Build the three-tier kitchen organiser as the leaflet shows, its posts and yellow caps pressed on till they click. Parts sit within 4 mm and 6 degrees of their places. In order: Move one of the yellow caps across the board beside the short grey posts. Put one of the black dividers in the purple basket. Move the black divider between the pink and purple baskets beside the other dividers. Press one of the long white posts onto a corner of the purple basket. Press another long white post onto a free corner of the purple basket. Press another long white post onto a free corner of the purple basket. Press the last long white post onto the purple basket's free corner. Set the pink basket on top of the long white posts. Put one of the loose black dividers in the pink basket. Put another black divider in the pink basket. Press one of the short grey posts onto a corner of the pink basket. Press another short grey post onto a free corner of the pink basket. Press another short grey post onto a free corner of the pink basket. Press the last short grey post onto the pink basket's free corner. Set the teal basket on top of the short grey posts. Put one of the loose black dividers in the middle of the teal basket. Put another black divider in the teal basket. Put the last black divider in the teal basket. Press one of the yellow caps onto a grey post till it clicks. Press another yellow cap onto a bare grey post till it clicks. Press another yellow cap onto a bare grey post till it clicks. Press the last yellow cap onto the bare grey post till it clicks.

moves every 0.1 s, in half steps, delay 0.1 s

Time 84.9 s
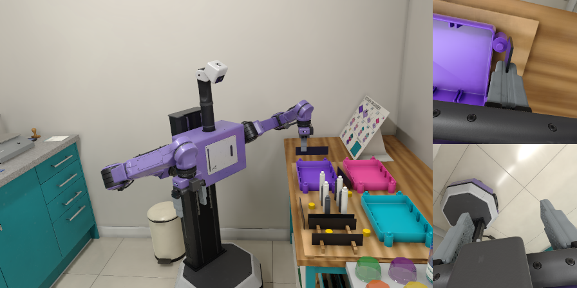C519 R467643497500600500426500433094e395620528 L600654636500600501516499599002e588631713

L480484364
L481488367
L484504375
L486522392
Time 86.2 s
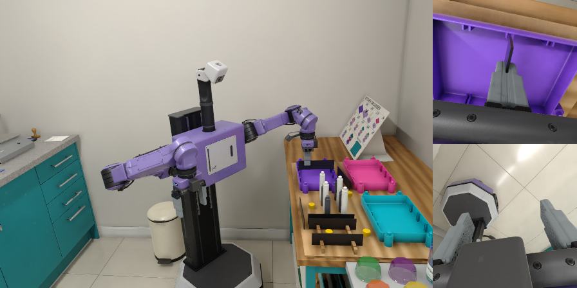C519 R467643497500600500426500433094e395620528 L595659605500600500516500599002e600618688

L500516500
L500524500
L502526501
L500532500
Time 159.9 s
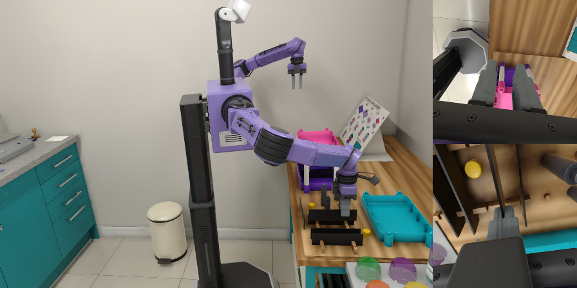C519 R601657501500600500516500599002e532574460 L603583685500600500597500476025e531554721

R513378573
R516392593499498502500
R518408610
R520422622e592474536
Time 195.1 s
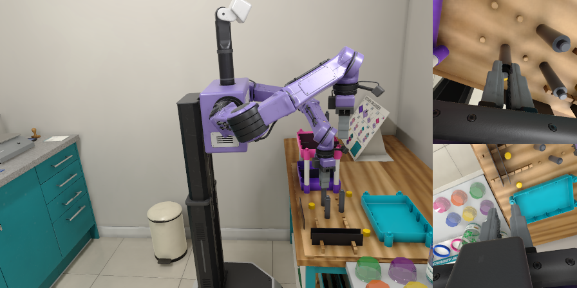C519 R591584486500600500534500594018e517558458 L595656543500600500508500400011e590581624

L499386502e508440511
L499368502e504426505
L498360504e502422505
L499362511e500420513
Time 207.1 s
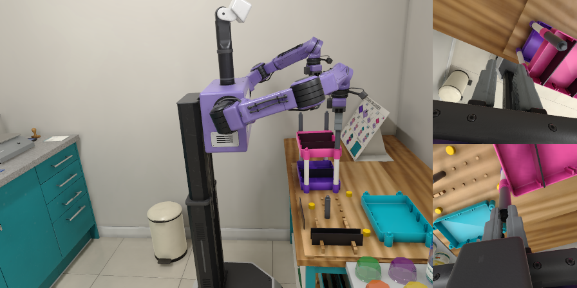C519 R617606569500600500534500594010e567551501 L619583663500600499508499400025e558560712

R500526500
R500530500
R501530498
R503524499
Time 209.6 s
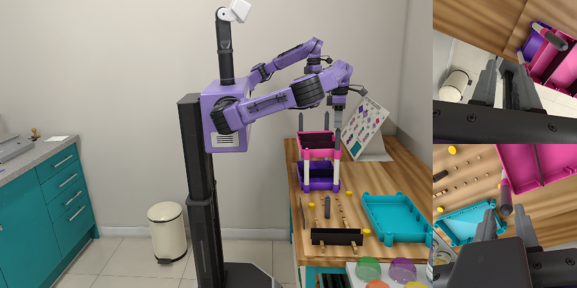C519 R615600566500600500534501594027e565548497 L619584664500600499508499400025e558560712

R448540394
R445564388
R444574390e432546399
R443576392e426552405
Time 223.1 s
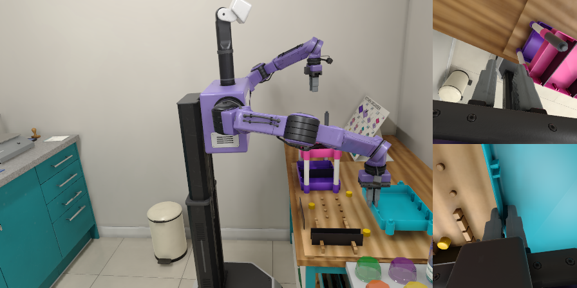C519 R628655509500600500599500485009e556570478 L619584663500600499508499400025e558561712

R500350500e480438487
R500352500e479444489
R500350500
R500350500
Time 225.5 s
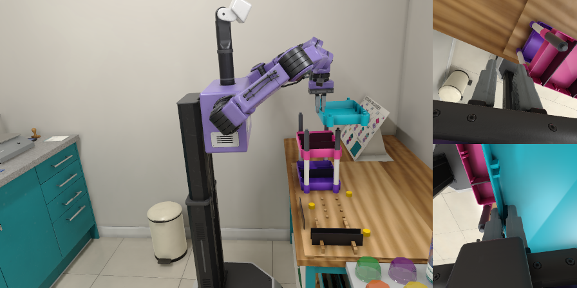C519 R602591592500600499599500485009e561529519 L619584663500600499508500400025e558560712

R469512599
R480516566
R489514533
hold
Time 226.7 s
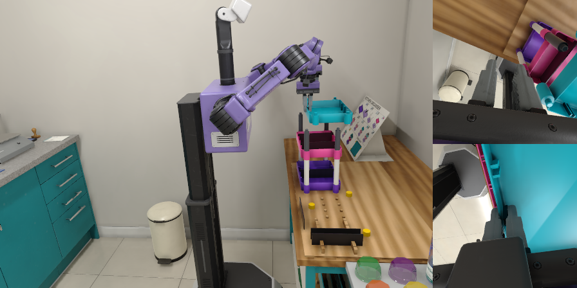C519 R593594607500600500599500485009e562528530 L619584663500600499508499400025e558560712

R453506507
R469512506e500500496
R485516503e505506498
R495520502
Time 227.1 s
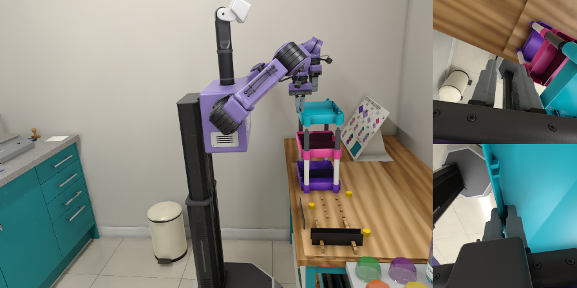C519 R587596608500600500599500485009e561527529 L618583663500600499508499400025e558560712

R498520499
R498522499
R498520499
R498518499
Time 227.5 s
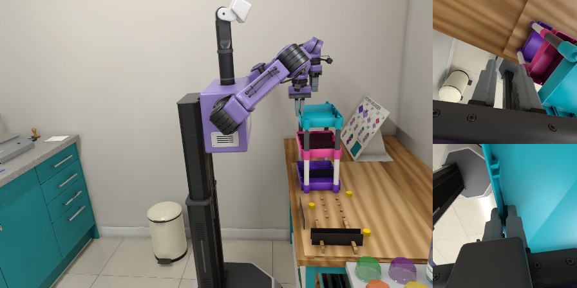C519 R587599608500600500599500485009e562528529 L619584663500600499508499400025e558560712

R500512500
hold
hold
hold
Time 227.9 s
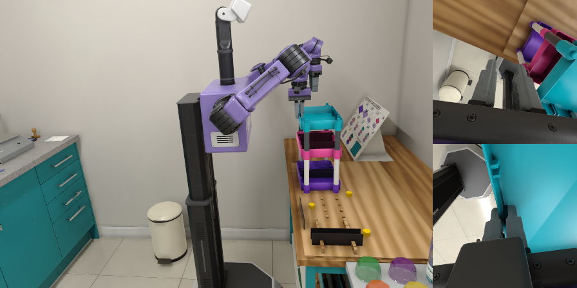C519 R587601608500600500599500485009e562529529 L619584663500600499508499400025e558560712

hold
hold
hold
hold
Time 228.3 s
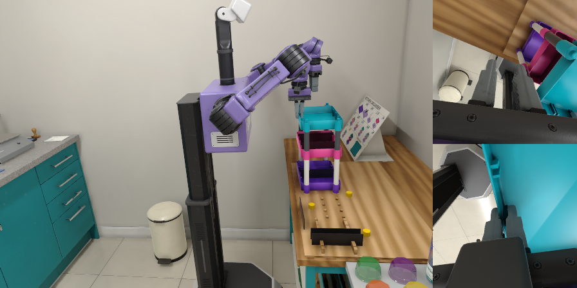C519 R587601608500600500599500485009e562529529 L619584663500600499508499400025e558560712

hold
hold
hold
R500500500500500500512
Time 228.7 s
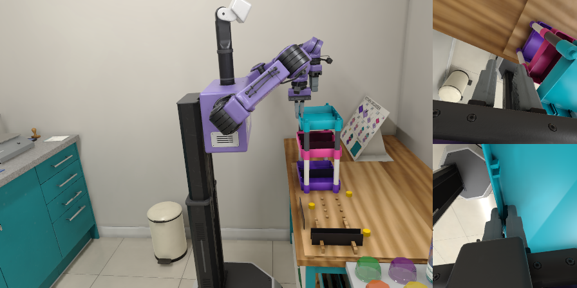C519 R587601608500600500599500485009e562529529 L619584663500600499508499400025e558560712

hold
hold
hold
R498496499
R498474499
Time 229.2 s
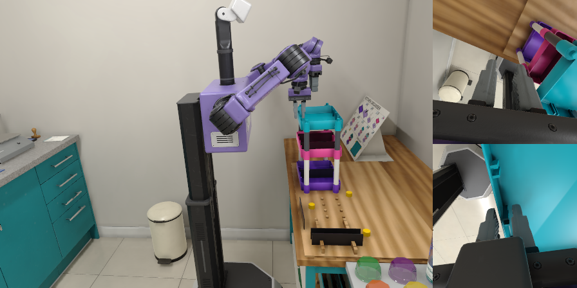C519 R587601608500600500599500485021e562529529 L619584663500600499508499400025e558560712

R500446500
R500408500e477472497
R500378500e470464500
R498360499e464460503
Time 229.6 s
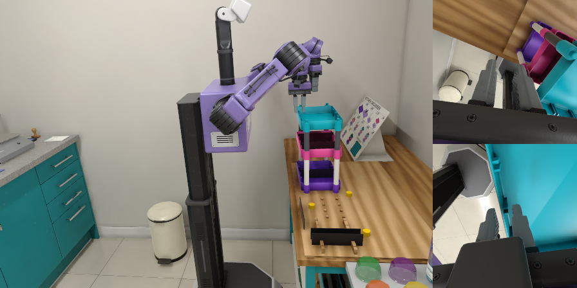C519 R587589608500600500599500485021e559525529 L619584663500600499508499400025e558560712

R498354499e461458513
R498354499e459462521
R498352499e460464528
R499352497e459466534
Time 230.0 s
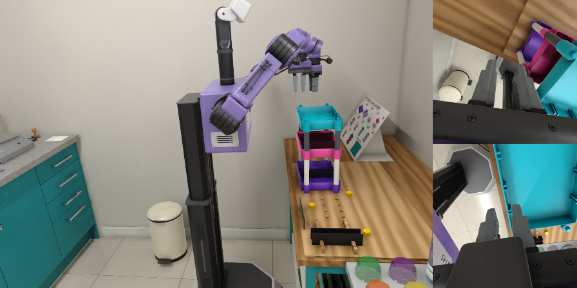C519 R587568608500600500599500485021e554520530 L619584663500600499508499400025e558560712

R497358489e461468531
R490388463e464472499
R486430433
R482496411
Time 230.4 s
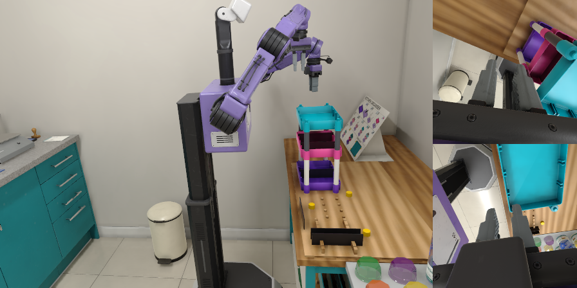C519 R586545604500600500599500485021e547514532 L619584664500600499508499400025e558560712

R481554401
R483596402e509522375
R483614409e513534380
R483618414e513544389
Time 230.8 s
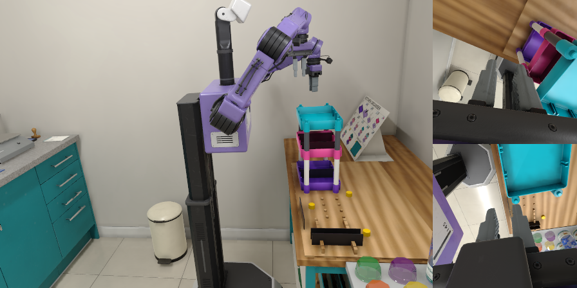C519 R583557588500600500599500485021e547515513 L619583663500600499508499400025e558560712

R481618417e506546396
R480618414e501550401
R480618414e499554406
R481618413e495558409
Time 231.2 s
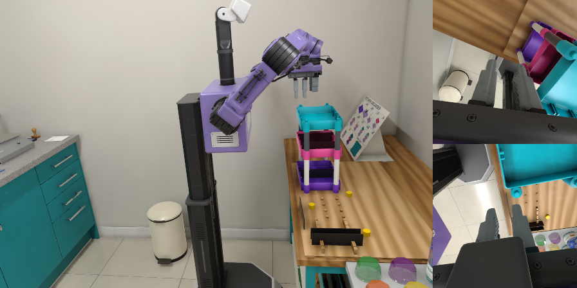C519 R580576574501600500599499485021e547523496 L619583663500600499508499400025e558560712

R480618414e490562413
R482618415e486566417
R482618415e480570419
R482618415e477574424
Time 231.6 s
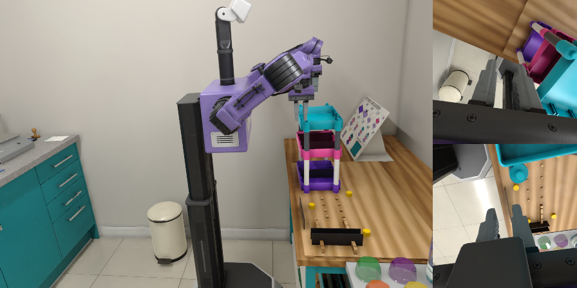C519 R577596560500600500599500485021e545534482 L619584663500600499508499400025e558560712

R480618414
R480618414
R480618414
R480618414e450584437
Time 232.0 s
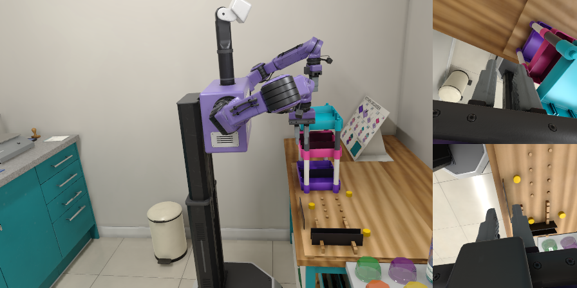C519 R574615546500600500599500485021e540547470 L619583663500600499508499400025e558560712

R480618414e443586442
R480618414e437588448
R482618415
R482616415
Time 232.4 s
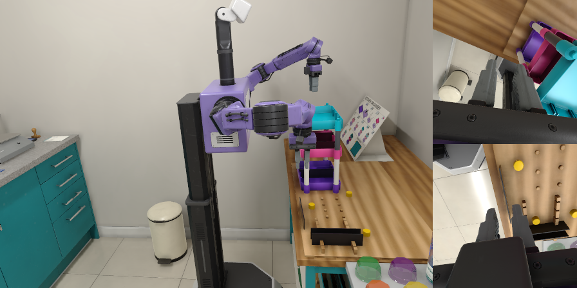C519 R572632534500600500599500485021e533557463 L619584663500600499508499400025e558561712

R482616415
R482614415
R484608421
R487590441
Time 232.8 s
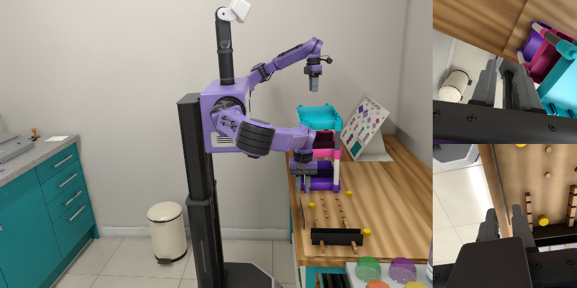C519 R568653518500600500599500485021e519570457 L619583663500600499508499400025e558560712

R490570463
R495542484
hold
hold
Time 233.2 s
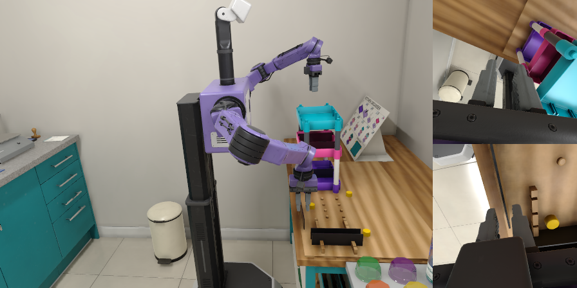C519 R567662514500600500599500485021e516572456 L619583663500600499508499400025e558560712

hold
hold
R501518503500498500500
R503536504
R501550503
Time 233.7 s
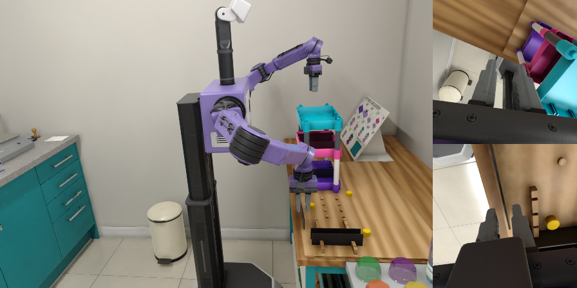C519 R567664514500600500599500486021e518573457 L618583663500600499508499400025e558560712

R502550501e522514505
R500534500
hold
hold
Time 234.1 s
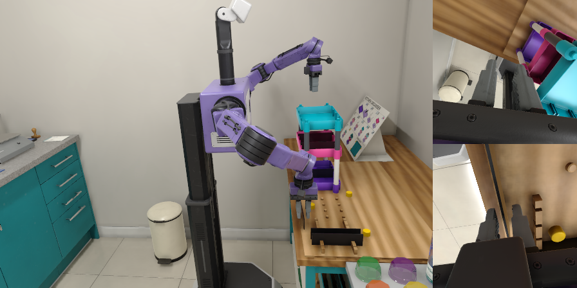C519 R568671514500600500599500486021e521575457 L619584663500600499508499400025e558560712

R500500500500500500478
hold
hold
hold
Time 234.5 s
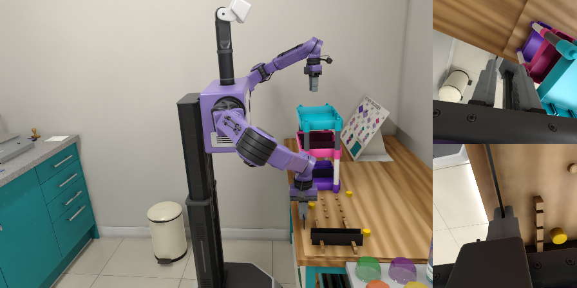C519 R567671514500600500599500486002e521575457 L619583663500600499508499400025e558560712

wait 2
R500476500
R504450502
R525418509500508500500
R550404520500516500500
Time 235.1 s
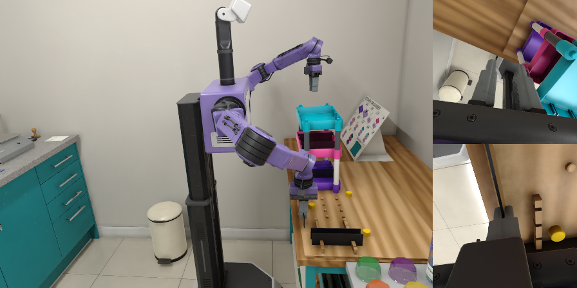C519 R568667514500600500599500486002e519573457 L619584663500600499508499400025e558560712

R578400529500524500500
R596406536500528500500e573456524
R606410539500532500500e584456534
R608412540500532500500e582456538
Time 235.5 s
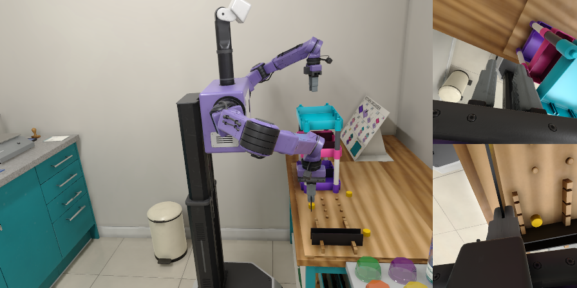C519 R580651518500600500596500473002e530566460 L619583663500600499508499400025e558560712

R607410542500534500500
R604410543501532498500
R603408545501534498500
R600406547501534498500
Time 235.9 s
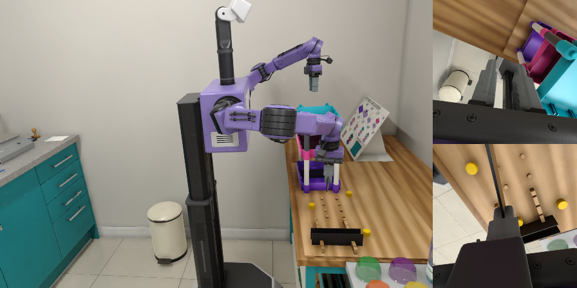C519 R597637525500600500590500456002e543558468 L619583663500600499508500400025e558560712

R595402551500536500500e562448566
R589400555500536500500e559450571
R581398560500538500500e553450574
R575396563501540498500e547446580
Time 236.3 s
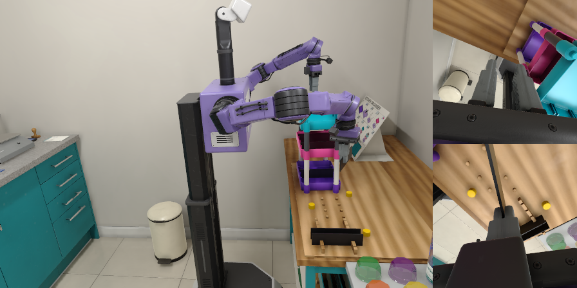C519 R613621534500600500579500439002e553549480 L619584663500600499508499400025e558560712

R565392569501540498500e539444583
R555390575501540498500e533444586
R540388581500540500500e525442589
R527388585500542500500e517442591
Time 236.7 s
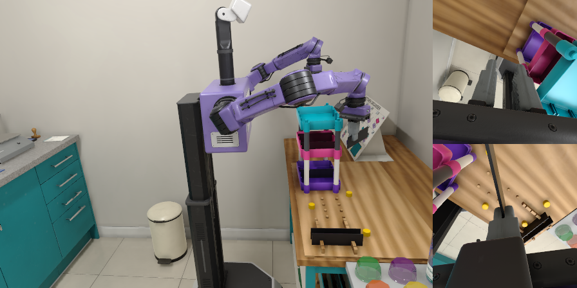C519 R623603545500600500563500422002e559540494 L619583663500600499508500400025e558560712

R511388588500542500500e507442588
R496390591501542498500e499442586
R481392594501540498500e490444581
R467396594500538500500
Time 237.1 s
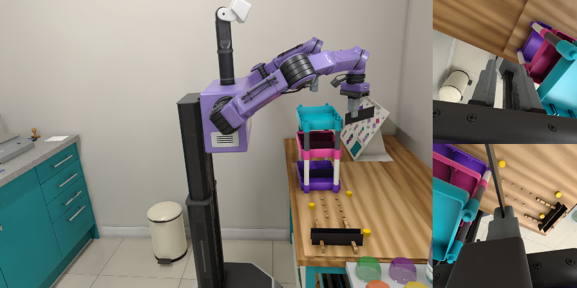C519 R626587557500600500545500411002e560533505 L619584663500600499508499400025e558560712

R454402593500536500500
R445406593500534500500
R438410594500532500500
R435412595500532500500e465456572
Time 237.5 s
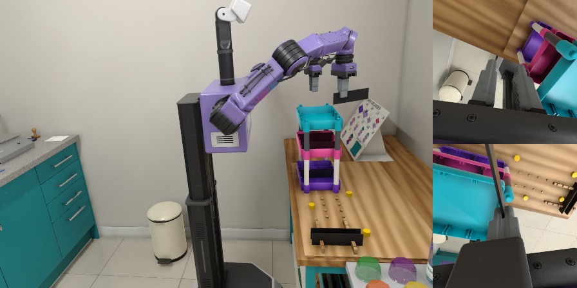C519 R618569575500600500523500403002e555521521 L619584663500600499508499400025e558560712

R433414594500532500500e464462574
R432418595500534500500e464468576
R430434601500536500500e462474579
R429460602502536501500
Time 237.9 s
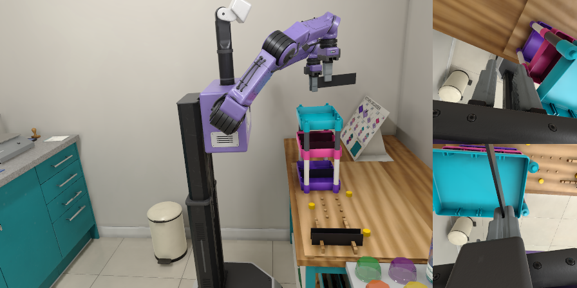C519 R608555590501600499505499400002e549515533 L619584663500600499508499400025e558560712

R437516591502532501500
R450568571502524501500
R471614541500516500500
R485634519e513508489
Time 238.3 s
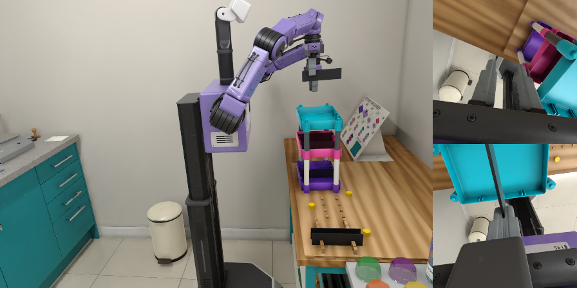C519 R597558605500600499487499401002e545514540 L618584664500600499508499400025e558560712

R495638504
R498630499
R501606498
R500578500
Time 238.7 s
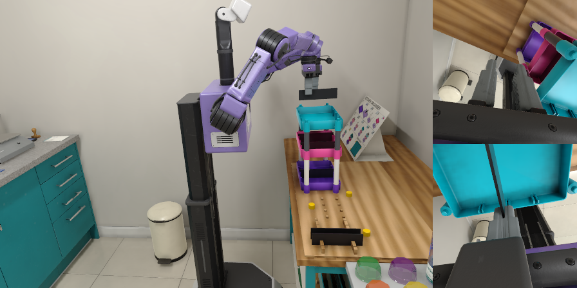C519 R596580606500600499485499401002e548516538 L619584663500600499508499400025e558560712

R500544500
hold
hold
hold
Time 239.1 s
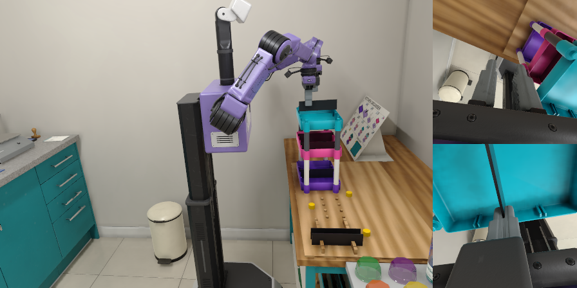C519 R596588606500600499485500401002e549517538 L619584663500600499508499400025e558560712

hold
hold
R499508502
R500516500
R498524499
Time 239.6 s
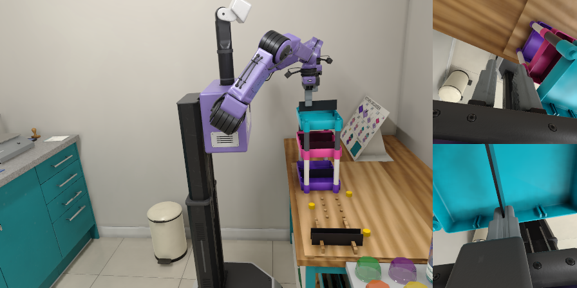C519 R596588606500600500485500401002e549517538 L619584663500600499508499400025e558560712

R500526500
R500532500
R500540500e514512499
R498544499
